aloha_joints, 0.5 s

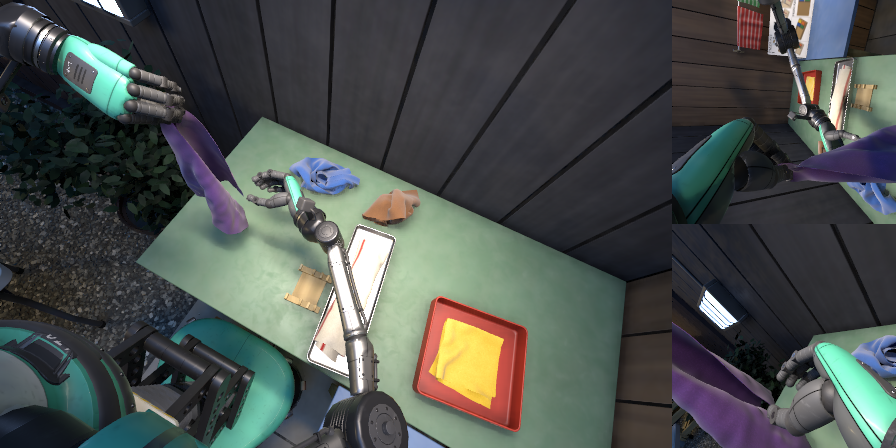R joints 46 43 -60 90 133 -29 0, 505 1 952, -28 92 -26, 96 29 0, 32, tips 15 24 125, 21 70 125, 4 71 125, -13 72 121, -28 74 109. L joints 68 50 -36 116 101 -73 -66, 458 78 1183, 60 -29 -75, 38 92 -5, 0, tips 11 -43 125, 18 -51 126, 3 -50 127, -13 -47 121, -27 -49 109. Torso joints 286. Base. Camera 238 -305 1560, 41 15 -90, 45 -89 5
[1.186, 0.866, -0.620, 2.027, 1.757, -1.270, -1.153, 0.00, 0.011, -0.043, 0.125, 0.018, -0.051, 0.126, 0.003, -0.050, 0.127, -0.013, -0.047, 0.121, -0.027, -0.049, 0.109, 0.798, 0.751, -1.043, 1.578, 2.317, -0.512, -0.006, 0.33, 0.015, 0.024, 0.125, 0.021, 0.070, 0.125, 0.004, 0.071, 0.125, -0.013, 0.072, 0.121, -0.028, 0.074, 0.109, 0.286, 0.000, 0.000, 0.000]

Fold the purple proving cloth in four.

[1.186, 0.866, -0.620, 2.027, 1.757, -1.270, -1.153, 0.00, 0.018, -0.069, 0.114, 0.020, -0.036, 0.119, 0.004, -0.041, 0.121, -0.013, -0.047, 0.121, -0.027, -0.049, 0.109, 0.792, 0.771, -1.060, 1.627, 2.297, -0.442, 0.029, 0.35, 0.015, 0.023, 0.125, 0.021, 0.071, 0.125, 0.004, 0.071, 0.125, -0.013, 0.072, 0.121, -0.028, 0.074, 0.109, 0.286, 0.000, 0.000, 0.000]
